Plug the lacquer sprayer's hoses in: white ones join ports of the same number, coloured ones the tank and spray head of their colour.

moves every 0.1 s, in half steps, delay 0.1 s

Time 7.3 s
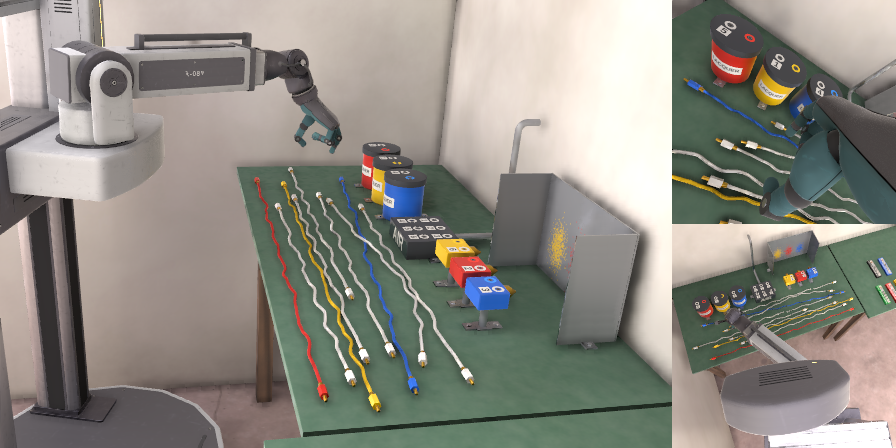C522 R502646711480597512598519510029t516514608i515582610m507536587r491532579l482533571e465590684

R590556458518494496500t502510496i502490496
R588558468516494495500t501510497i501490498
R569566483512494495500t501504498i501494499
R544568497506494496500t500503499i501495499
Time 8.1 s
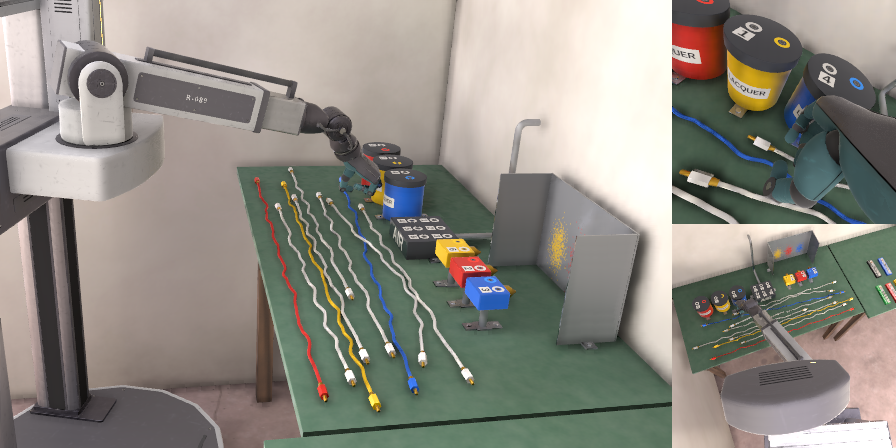C522 R522670707481595523597515520009t517528604i518567605m507536587r491532579l482533571e483612675

Rt500501500i500500501m499500500r500500499l501500500
Rt500504499i500496499m500500499r500499498l500500499
Rt500497502i499505502m500501502r500500501l500501502
hold
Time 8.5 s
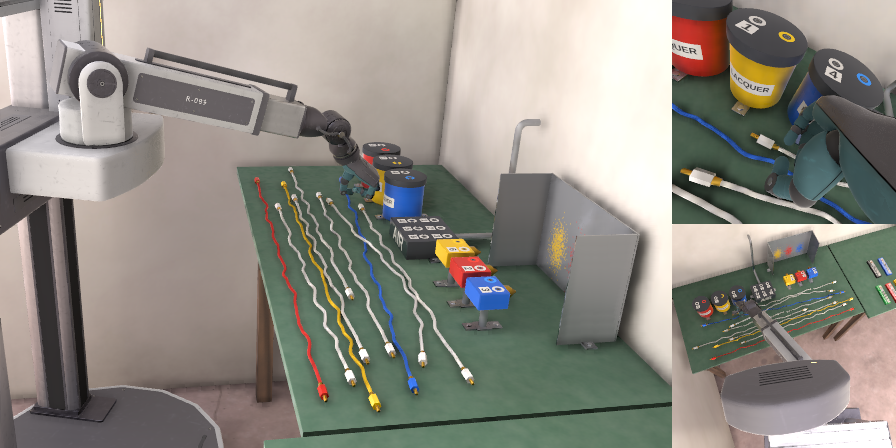C522 R521670707481596523597514520003t517531603i518563604m506536586r492531577l482532569e483612675

R504498497m500500501
hold
hold
hold
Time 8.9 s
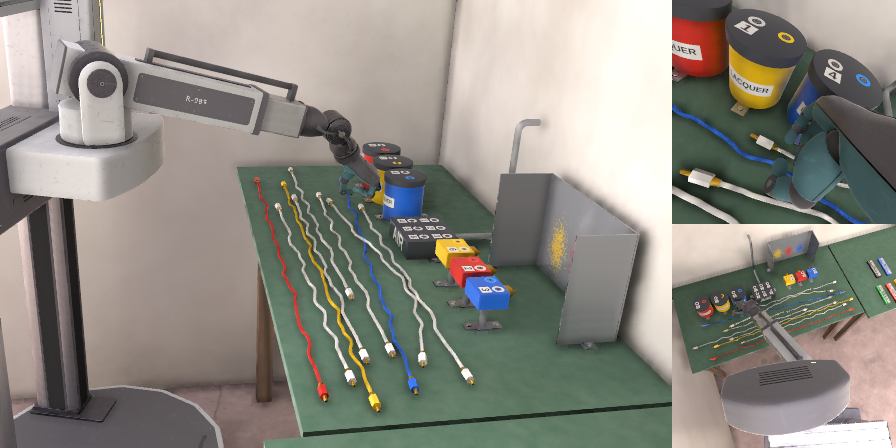C522 R522669707481596523597514520007t518529604i518567605m506536587r492531578l482533570e483612675

R512516513t500503500i500497500
R523534525t500506498i500494498m500500499r500500498l501500499
R524544523500502500500t500501500i500499500m499500500r499500500l501500500
R515546514t500503499i501497499m499500500r500500499
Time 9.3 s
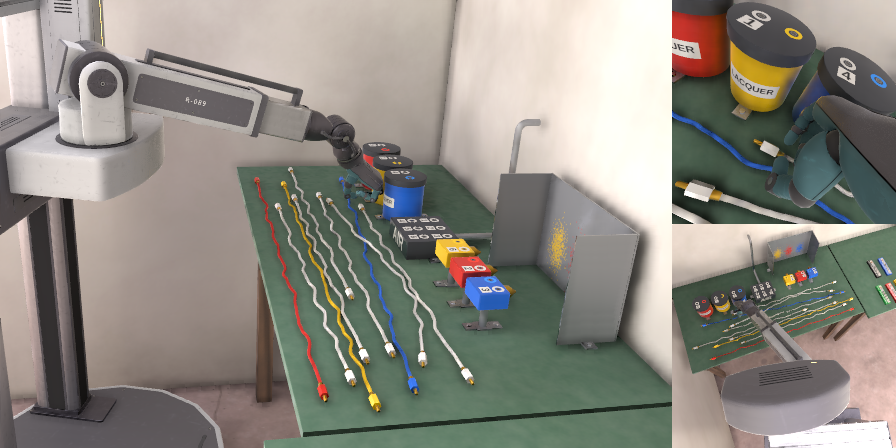C522 R525676711481596523597514519002t518533603i518563604m506536586r491531578l482532570e487617679

R508536506t501509496i502491495m500499497r500499496l501499498
R504526500t500499500i499500500m500500501r500499500l500500501
R504514497i499503502r500500501
Rt499495503i498506504m500501502
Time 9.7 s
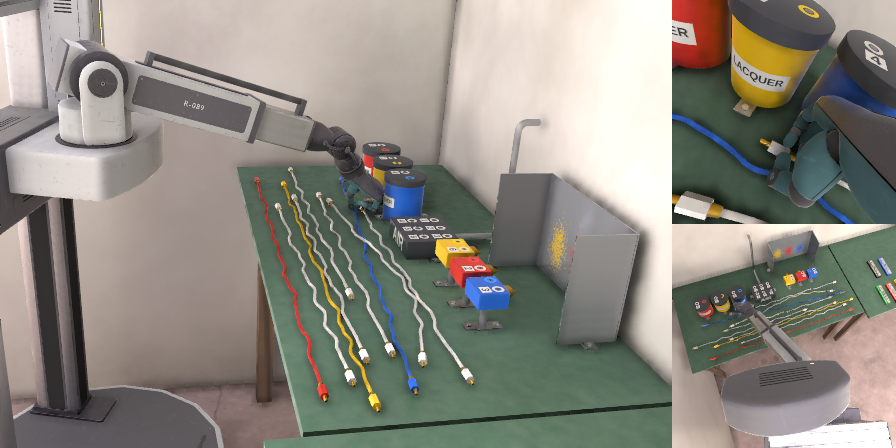C522 R526681712482596523597514519000t518533603i519561603m506536587r491531578l481532570e488622681

hold
Rt500500501
Rt500501500i500499500
Rt500505500i501496500
Rt500505500
Ri501496499
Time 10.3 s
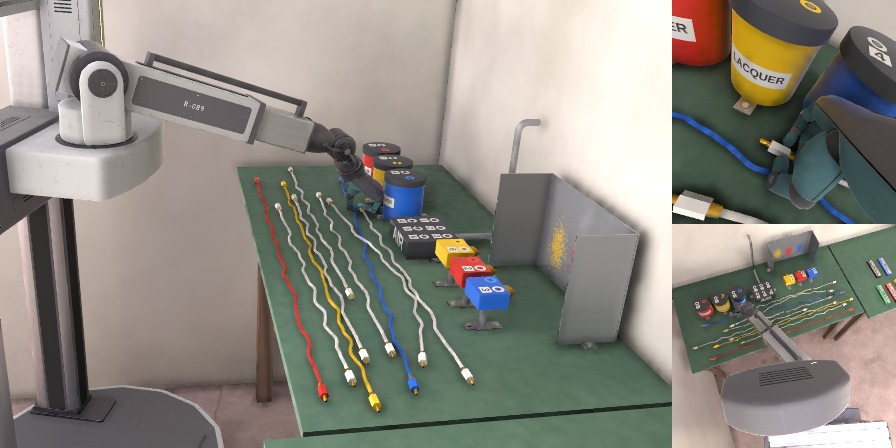C522 R526682712482596523597514519000t518534605i519560604m506537587r491531578l481532571e488622681

Rt500502499i500498499r500500499l501500500
Rt500505497i500495497m500499497r500499497l501500498
Rt501508495i501492495m500498496r500499496l502499496
Rt500506497i501494497m500498496r500499496
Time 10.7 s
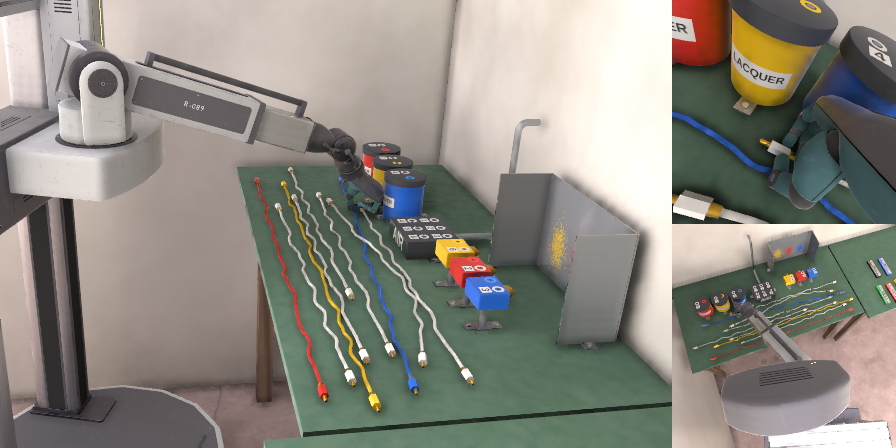C522 R526682712482596523597513519000t518535604i519558603m506536585r492531576l482532569e488622681

R502498496m500498496r500499496l502499496
R502492496t500506497m500498496r500499496l501499496
R502482496t501507496i501494497m501499496r500499496l501499496
R504474497t501508496i501493497m501499496r500499496l501500497
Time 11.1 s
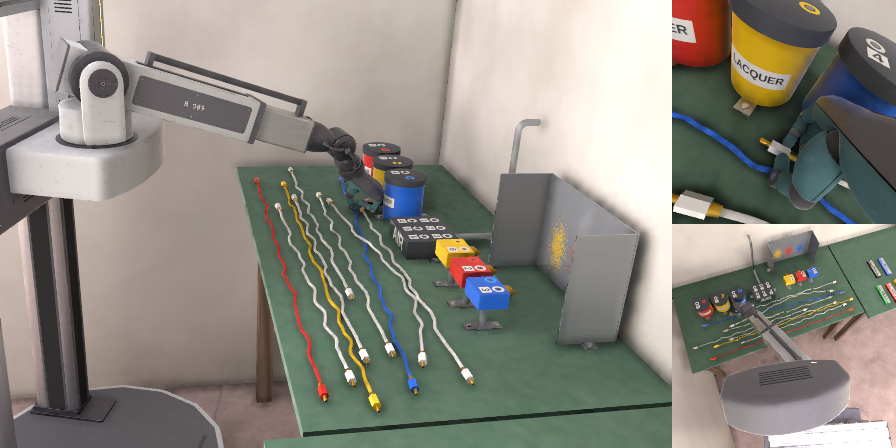C522 R526680712482596523597514519000t518536604i519558603m506533580r492530572l483530563e488621680

R504472497t501508495i502493496m500499496r500499496l501500497
R504468497t501509495i502492496m500499496r500499496
R502466496m500499496r500499496l500500498
R502476496m500499496r500499496l500500498
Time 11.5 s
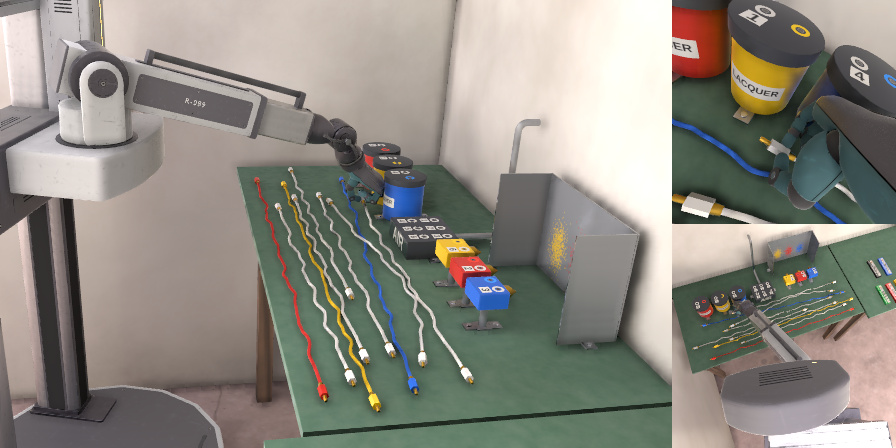C522 R526674712482596523597514519000t518536605i521557603m507532575r492528568l483530560e487616680

hold
R506492496i500493496m500500497r500500497l501501498
R506494496
R506488496499498497500t501511493i501491495
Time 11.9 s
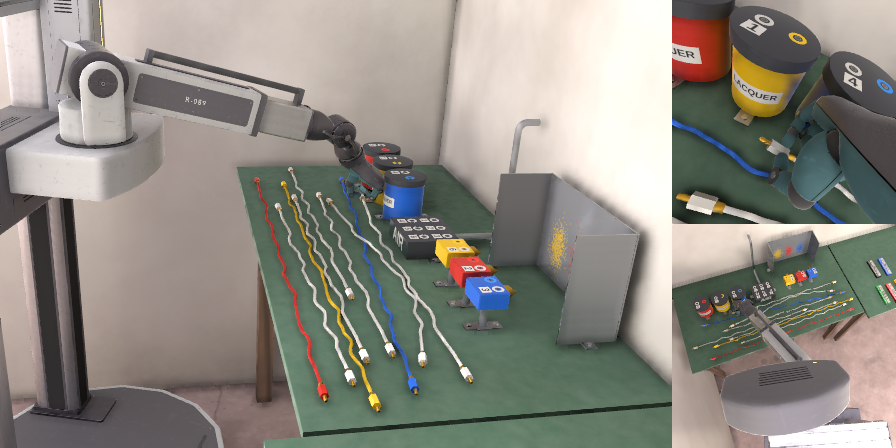C522 R525673712482596523597513519000t518536605i520557603m507532571r492528565l483531557e487615680

R505458498497492483500t501514491i501489493m500501500r500501498l500500501
R507422499494486468500i500488492
R517410502489480459500t501516490i498488492
R529418508486478453500t502517489i500487491
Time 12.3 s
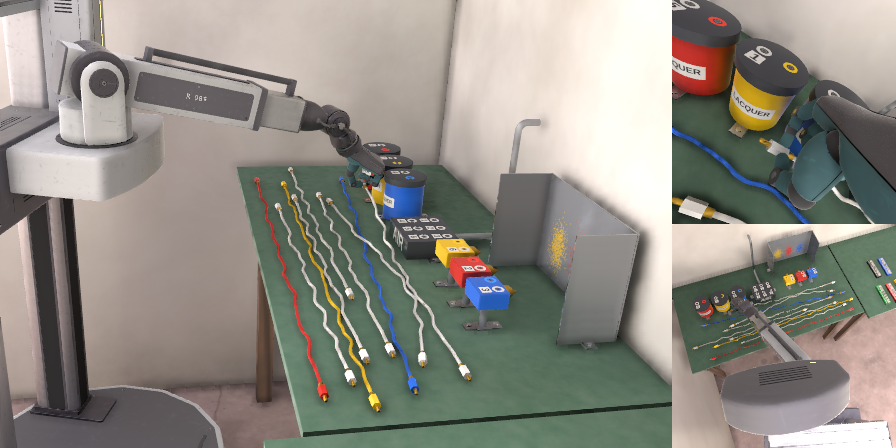C522 R528661712500598518596495527000t518536605i521556603m507533571r492529564l483531557e481607680

R544428511483478449500i501486490
R552438513481476448500
R555446512479476449500t502518488i503485489m500500499l501500500
R555452506479476449500
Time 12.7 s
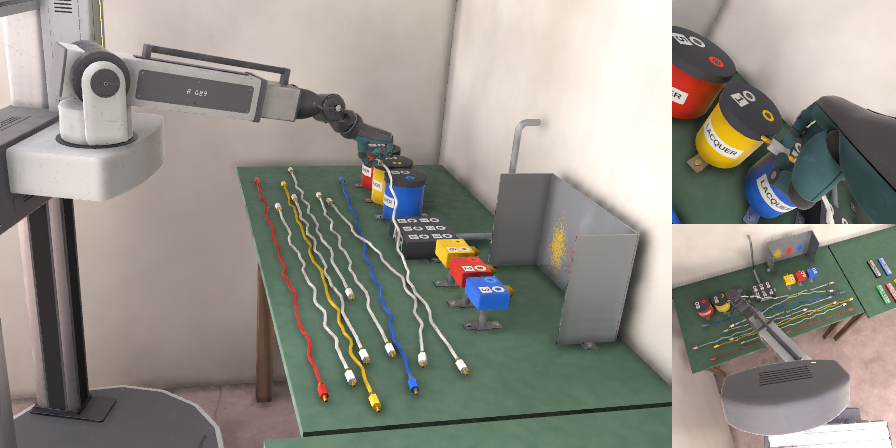C522 R541645715539592505579463549000t518536605i520556603m507533571r492529564l483531557e480604682

R555456497478476451500
R552460481475478452500
R543472455472478453500
R531486435470480458500
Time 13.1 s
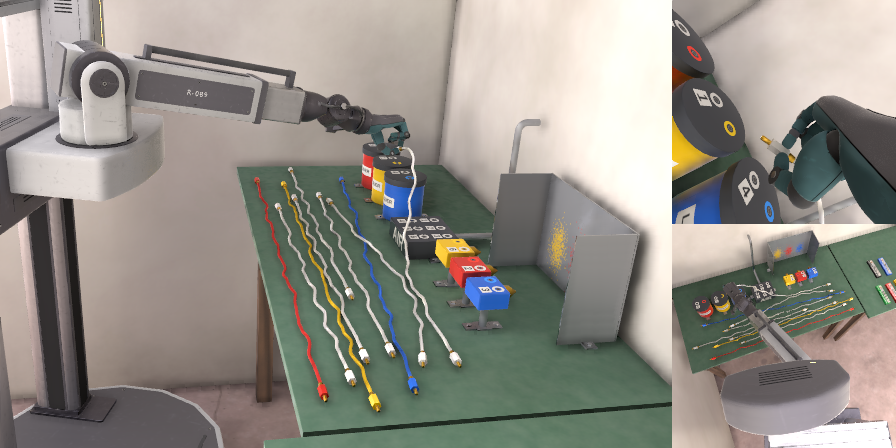C522 R552638709568573498554451569000t518536605i520556603m507533570r493529564l483531557e483606678

R518494442477488470500
R510498462486492484500t501516489i503487490m500500499r499500498
R506500474491494491500t500511493i502491494
R505502476490494493500t499509494i501492495
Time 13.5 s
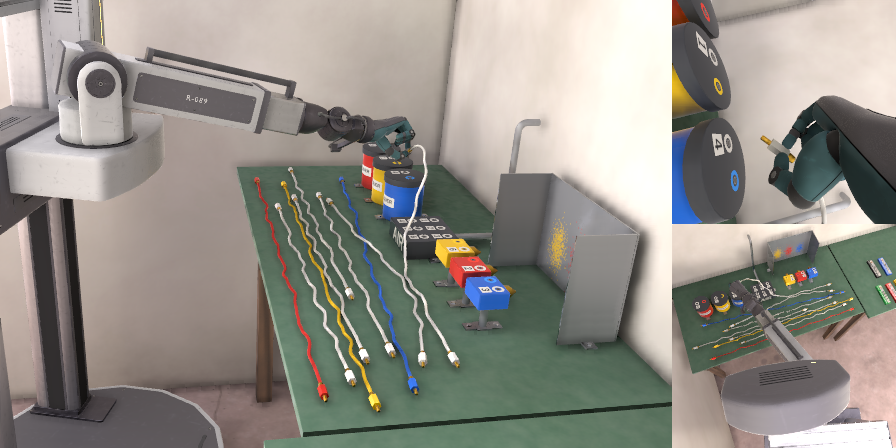C522 R554637702577564495544453577000t518536605i520556603m507533570r492529564l483531557e483609670

R505500476490492493500
R508500475491492491500
R507500477491494491500i502492495
R506500474491494491500
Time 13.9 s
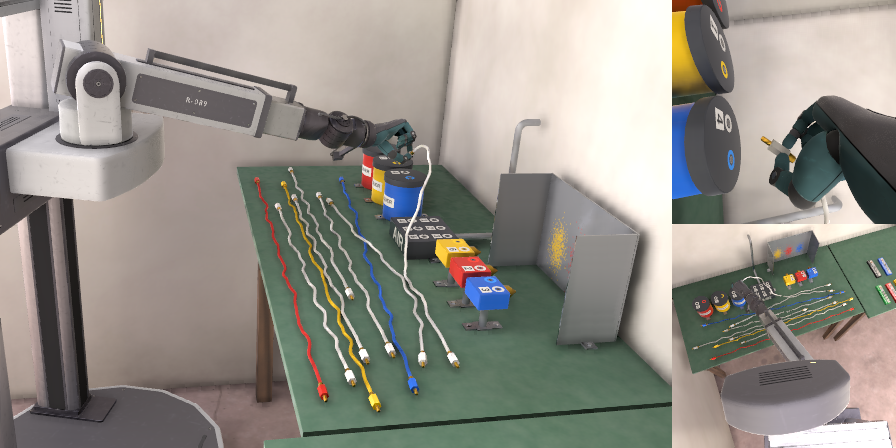C522 R555637697581558495537456582000t517536605i519557604m507533570r492529564l483531557e484611666

R511502452481488484500
R517504421469482473500
R521506401460476469500
R524508391457474469500
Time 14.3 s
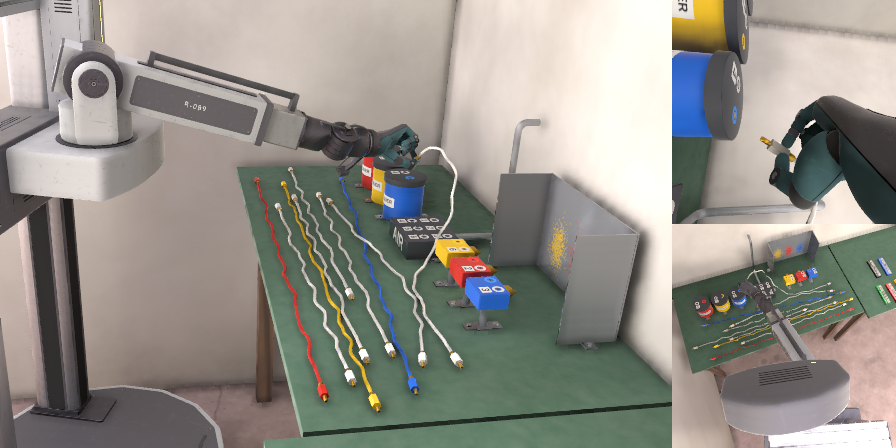C522 R558637683591541496518470594000t517536605i520557604m507533570r492529564l483531557e486614651

R525510387459476475500t500510494i501491494
R527512384461478480500
R531522386469484486500
R533532394481492493500t500512492i500490493
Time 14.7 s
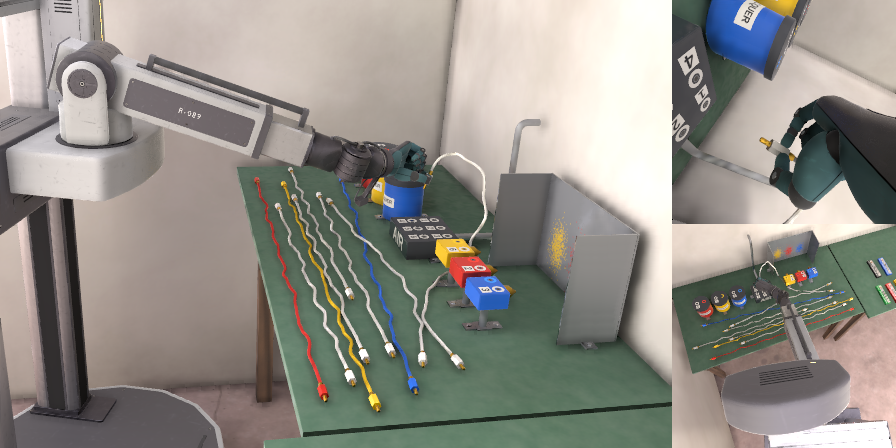C522 R564640659597526502499496600000t517536605i521557603m507533570r492529564l483531557e493616629

R540550430490496497500t500513491i500489492
R544566475
R543566499t500511492i500490493
R532554503i501489493
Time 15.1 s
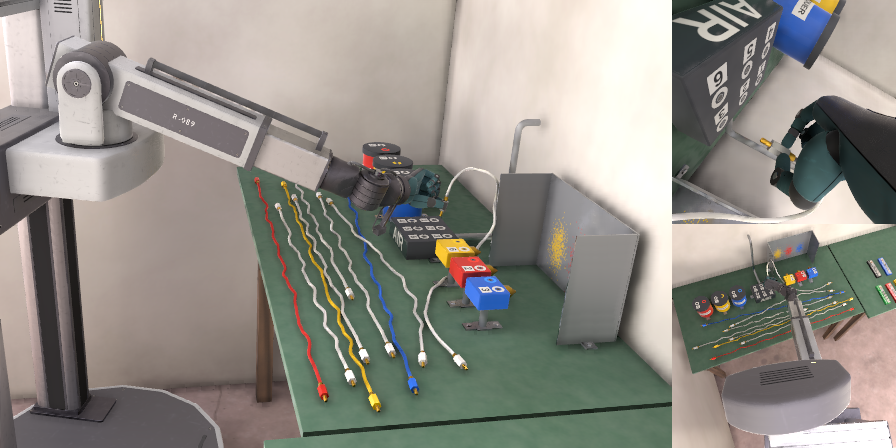C522 R573652650597524503497500600000t516536605i521557603m507533570r492529564l483531557e503627621

R518532500t501511493i500490494
Rt502508495i497495497
Ri500493496
Ri502491494
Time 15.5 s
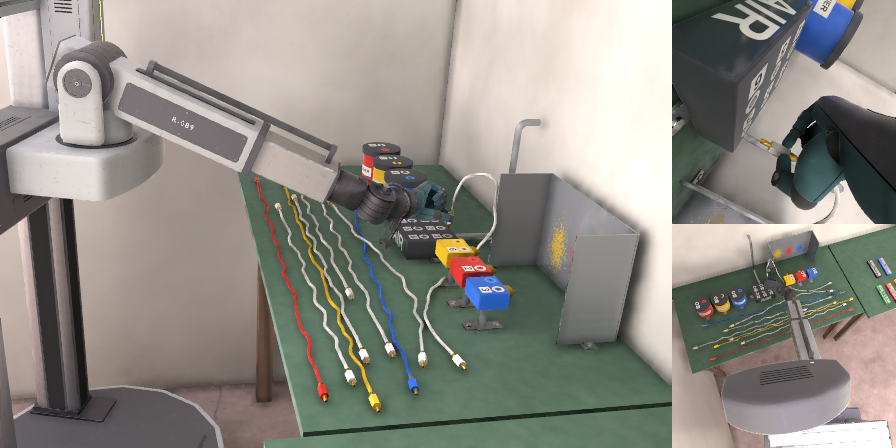C522 R575656650597525503497500600000t516537605i519557604m507533570r492529564l483531557e505631621

Rt501508495
hold
hold
hold
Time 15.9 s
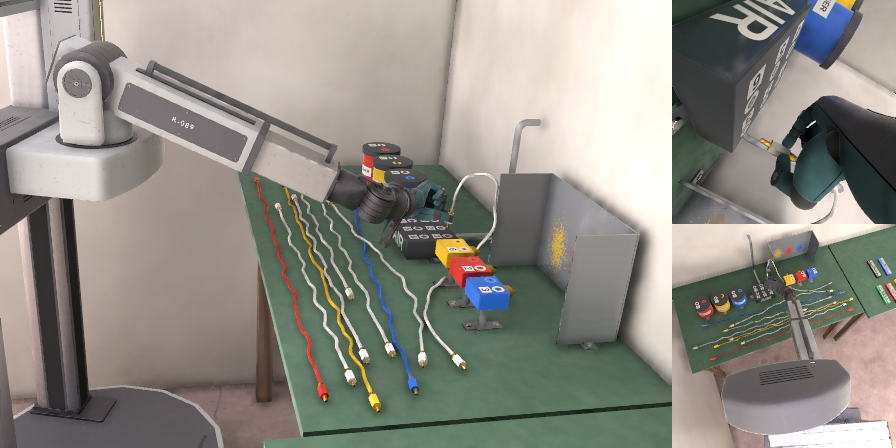C522 R575656650597525503497500600000t516536605i519557604m507533570r492529564l483531557e505631621

hold
hold
hold
hold
hold
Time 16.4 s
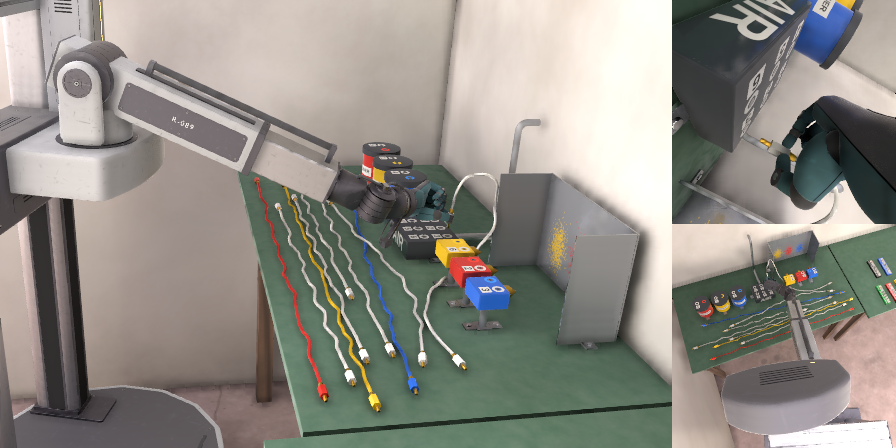C522 R575656650597525503497500600000t516536605i519557604m507533570r492529564l483531557e505631621

hold
R504510504
R506520510
R504520506
R501516498
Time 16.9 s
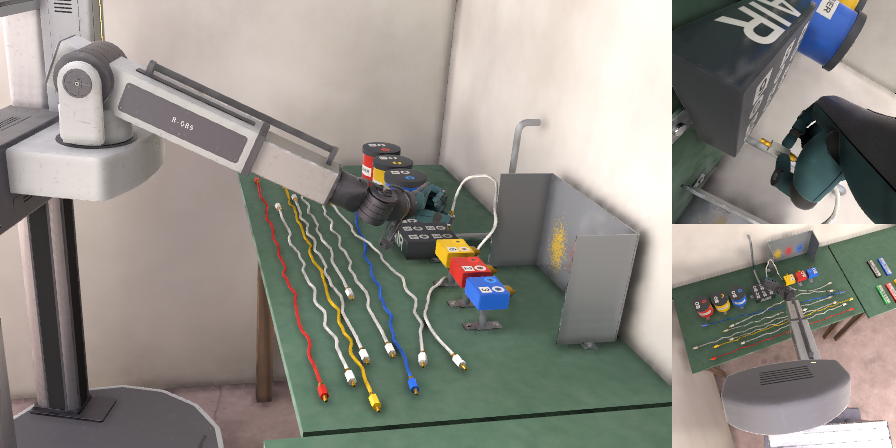C522 R576659652597525503497500600000t516536605i519557604m507533570r492529564l483531557e506633623

R500512496
R501510498
R501508498
R499508497
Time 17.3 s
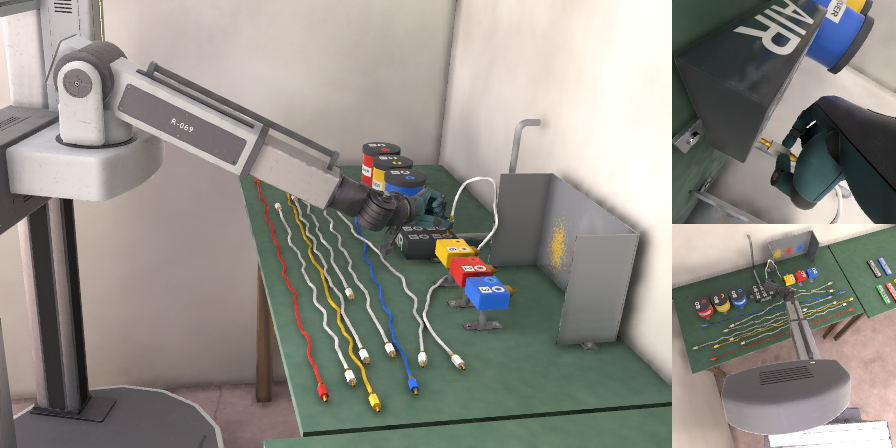C522 R575662652597525503497500600000t516536605i519557604m507533570r492529564l483531557e506635623

R497508496
R496506496
Rt501509495i502490494
Rt501510493i502489492
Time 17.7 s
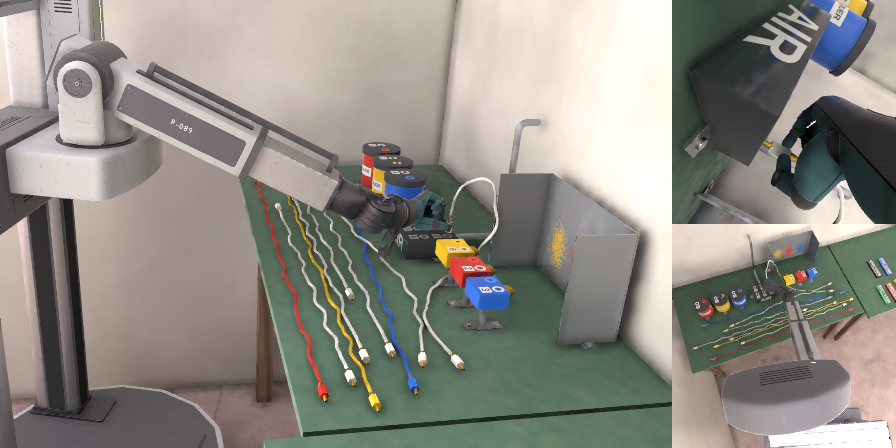C522 R575663651597525503497500600000t515536605i519557604m507533570r492529564l483531557e505636622

Rt502512492i503487491
R501502498t502514491i502486490
Rt503515490i502486489
Rt503516489i503484488
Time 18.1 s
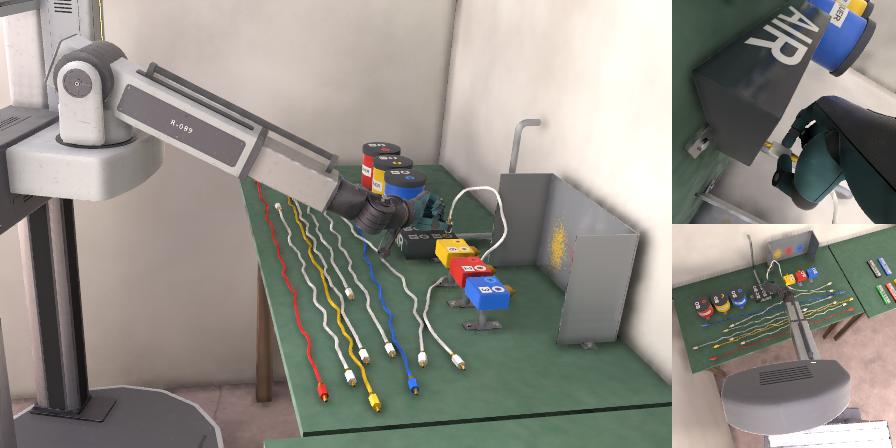C522 R575663651597525503497500600000t514537605i520557603m507533570r492529564l483531557e505636622

R501502498t504520486i504481485m500500501r500500499
R501504498t507528476i506475474l501500502
R500506496t508531472i507473470l501500501
R503510495t508531471
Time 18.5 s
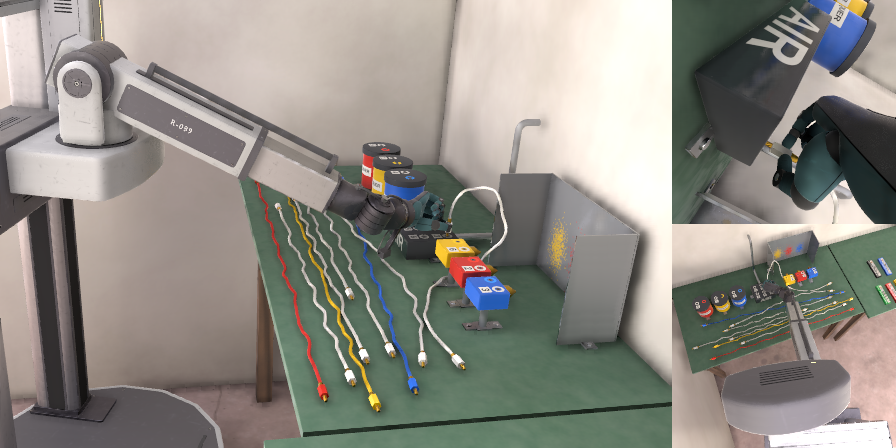C522 R575663651597525503497500600000t514537605i519557604m507533571r492529564l483531557e505637622

R505514494
R504516496t508530472i508472469m500500499
R503514495
R503514495
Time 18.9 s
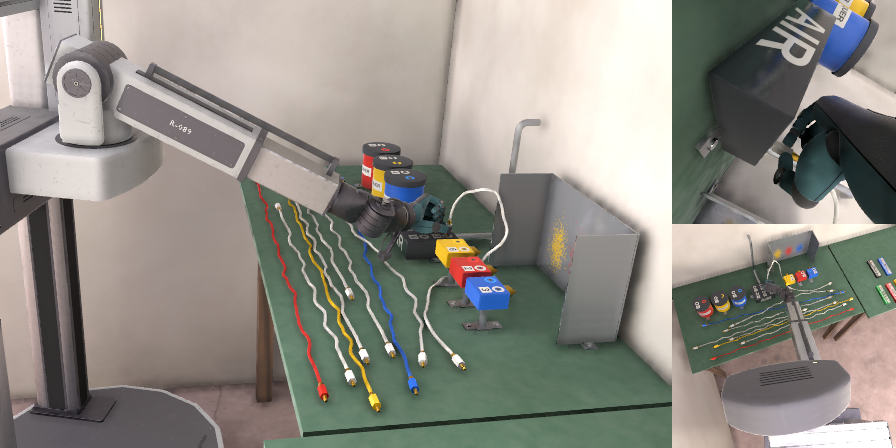C522 R575664651597525503497500600000t514539604i519559603m507533570r492529564l483531557e506638621

Rt508528474i508471469
hold
hold
hold
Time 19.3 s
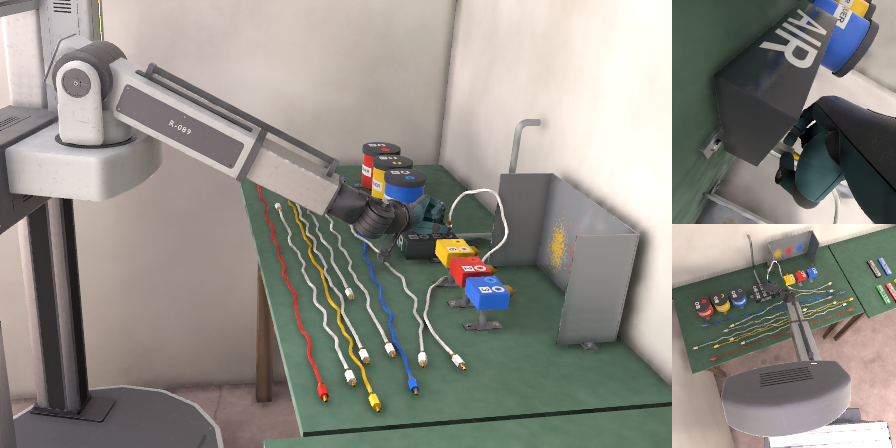C522 R575665650597525503497499600000t513540604i519560603m507533570r492529564l483531557e506638621

hold
R504514497
R504516497
R504516496t510528472i508471472
hold
